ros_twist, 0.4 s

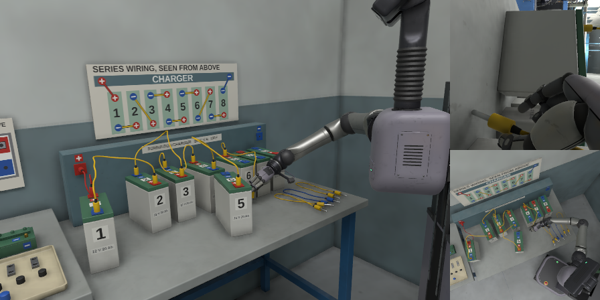R 521 -237 58, 66 14 -74, 9 96 27, 19, tips 13 17 104, 12 61 105, 6 37 62, -9 34 55. Base. Camera 244 927 503, 31 -92 -22, -95 -31 -4

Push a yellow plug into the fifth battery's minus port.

twist: {linear: {x: 0.002, y: 0.001, z: -0.013}, angular: {x: 0.03, y: 0.00, z: 0.00}}
gripper: {position: 0.007}
thumb: {thumb_x: 0.003, thumb_y: 0.021, thumb_z: -0.004}
index: {index_x: 0.004, index_y: -0.024, index_z: -0.006}
middle: {middle_x: 0.000, middle_y: 0.002, middle_z: -0.005}
ring: {ring_x: 0.000, ring_y: -0.001, ring_z: -0.004}
cmd_vel: {linear: {x: 0.000, y: 0.000}, angular: {z: 0.000}}
